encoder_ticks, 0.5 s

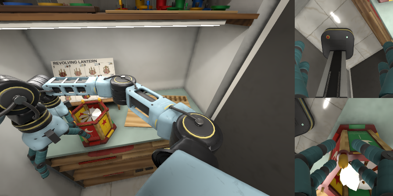R joints 89 22 -85 59 -94 94 -125, 599 -160 1023, 0 -1 -100, 95 -32 0, 22, tips 19 -19 131, 19 19 131, -19 20 131, -19 -20 131. L joints 101 2 -83 84 -80 98 -6, 403 -80 1115, 0 0 -100, 0 -100 0, 112, tips 19 66 131, 19 -66 131, -19 -66 131, -19 66 131. Torso joints 745. Base. Head -60 39. Camera 99 -75 1456, 39 -67 -63, -86 -50 0
3055,2302,1086,2717,978,3114,626,22,19,-19,131,19,19,131,-19,20,131,-19,-20,131,3193,2066,1105,3005,1136,3168,1978,112,19,66,131,19,-66,131,-19,-66,131,-19,66,131,745,0,0,2048,1368,2494

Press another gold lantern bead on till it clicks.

3048,2305,1084,2720,975,3106,626,14,19,-14,131,19,15,131,-19,15,131,-19,-15,131,3192,2066,1105,3005,1135,3167,1979,112,19,66,131,19,-66,131,-19,-66,131,-19,66,131,745,0,0,2048,1369,2495
